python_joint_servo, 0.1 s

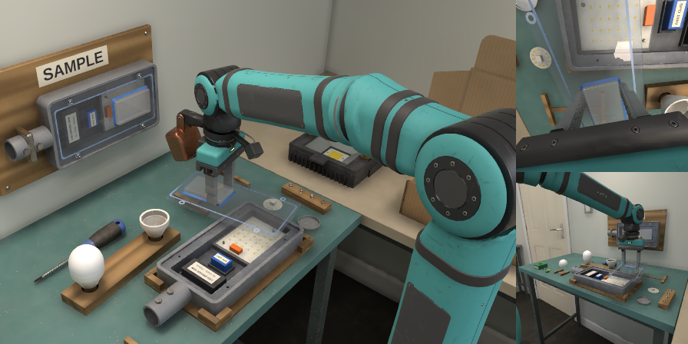R joints -5 -6 115 0 72 -28, 574 45 82, 0 0 -100, -55 84 0, 55. Camera -264 468 751, 71 -43 -55, -49 -87 5
arm.servo_j([-0.089, -0.113, 2.003, -0.001, 1.250, -0.490])
arm.gripper.move(0.055)

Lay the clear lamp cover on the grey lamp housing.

arm.servo_j([-0.097, -0.162, 2.048, -0.001, 1.255, -0.045])
arm.gripper.move(0.045)
